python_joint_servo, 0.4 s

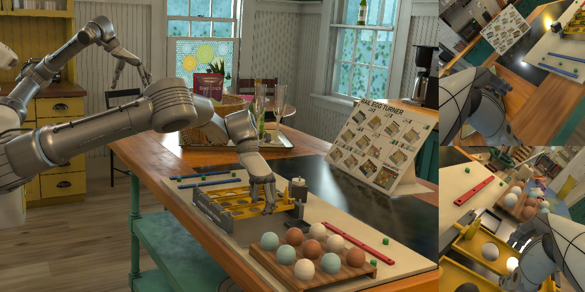R joints 108 50 -112 88 94 -94 143, 716 -314 63, 1 0 -100, -3 -100 0, 50, tips 13 17 134, 26 83 135, 8 84 135, -11 46 60. L joints 69 88 -22 117 100 -90 31, 543 360 296, 0 0 -100, -94 34 0, 104, tips 9 10 133, 25 -112 135, 6 -113 135, -11 -113 131. Torso joints 569. Base. Camera 55 -1334 561, 44 86 -27, 89 -44 4
right.servo_j([1.888, 0.873, -1.962, 1.534, 1.639, -1.647, 2.498])
right.gripper.move(0.050)
right.move_thumb(0.013, 0.017, 0.134)
right.move_index(0.026, 0.083, 0.135)
right.move_middle(0.008, 0.084, 0.135)
right.move_ring(-0.011, 0.046, 0.060)
left.servo_j([1.198, 1.540, -0.381, 2.036, 1.746, -1.577, 0.549])
left.gripper.move(0.104)
left.move_thumb(0.009, 0.010, 0.133)
left.move_index(0.025, -0.112, 0.135)
left.move_middle(0.006, -0.113, 0.135)
left.move_ring(-0.011, -0.113, 0.131)
torso.move(0.569)
base.move(0.000, 0.000, 0.000)

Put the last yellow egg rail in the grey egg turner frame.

right.servo_j([1.883, 0.873, -1.962, 1.535, 1.636, -1.644, 2.500])
right.gripper.move(0.037)
right.move_thumb(0.013, 0.016, 0.134)
right.move_index(0.026, 0.084, 0.135)
right.move_middle(0.007, 0.085, 0.135)
